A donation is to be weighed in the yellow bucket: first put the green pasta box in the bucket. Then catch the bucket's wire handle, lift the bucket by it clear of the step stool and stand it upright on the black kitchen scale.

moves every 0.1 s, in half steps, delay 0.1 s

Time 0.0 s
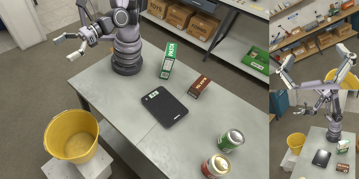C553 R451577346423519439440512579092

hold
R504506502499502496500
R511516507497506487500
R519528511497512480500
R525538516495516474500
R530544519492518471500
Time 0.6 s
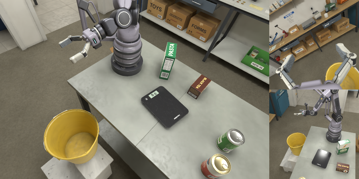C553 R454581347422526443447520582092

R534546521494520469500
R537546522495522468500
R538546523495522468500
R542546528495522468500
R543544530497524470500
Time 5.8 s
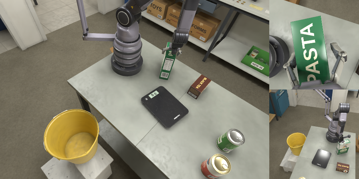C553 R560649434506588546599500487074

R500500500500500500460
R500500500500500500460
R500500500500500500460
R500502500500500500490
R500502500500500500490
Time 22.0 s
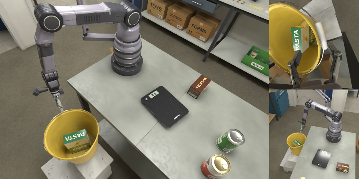C553 R408699369507592461442535573062

R498524497
R500510500498500501500
hold
hold
R500516490
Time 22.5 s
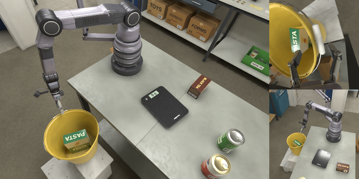C553 R407704369508591458441538571062

R498532481502498499500
R500544477
R500544477501498502500
R501540479
R502530483
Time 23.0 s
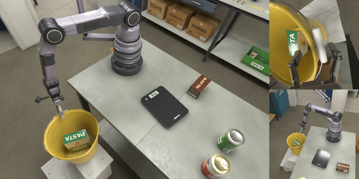C553 R407712365508591459440537571062

R505516486
R509504488
R505486494
R502472499
R502462499
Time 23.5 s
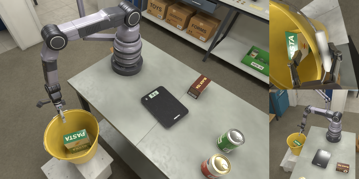C553 R408715362508591459440537571062

R503458498
R504454495
R507452492
R511446489
R515440483499500498500
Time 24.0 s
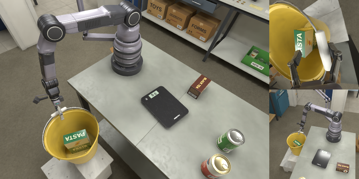C553 R409703361508591459440537571062

R520434477498500497500
R527432469495500496492
R533434461491500495500
R538440455488502494484
R544452448487502493500
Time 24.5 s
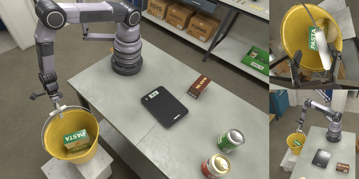C553 R415686354510589456441541569058

R545464444485502491500
R542474447488500491500
R537484453494500495500
R534490459496500498500
R529496465497500500500
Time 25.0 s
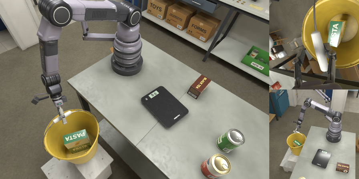C553 R425678342515584447444551565046

R522498473
R517502479
R507506492
R496508505
R493506508
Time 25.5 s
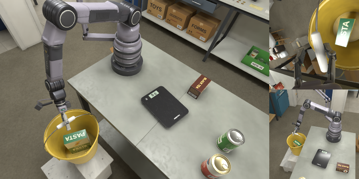C553 R431677334515583446445552565046

hold
hold
hold
R498502507502500503488
R494504512508502507460
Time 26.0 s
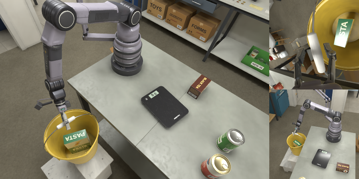C553 R430678335515583446445552565046

R495504509506502505460
R498502501501500502461
R500500500
hold
hold
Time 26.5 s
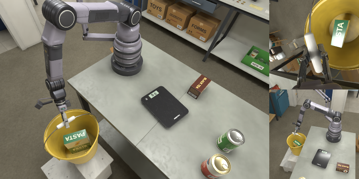C553 R430679337512585448444549566019

R500498500
R500492500
R498482501499500498500
R497468502498500497500
R495460504495500496500
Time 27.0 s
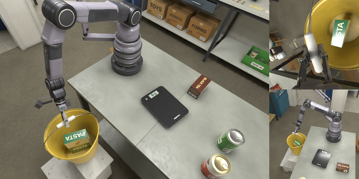C553 R430677337513584448444550566018

R493456508495500496500
R492460509496500498500
hold
R498488501
R500494500
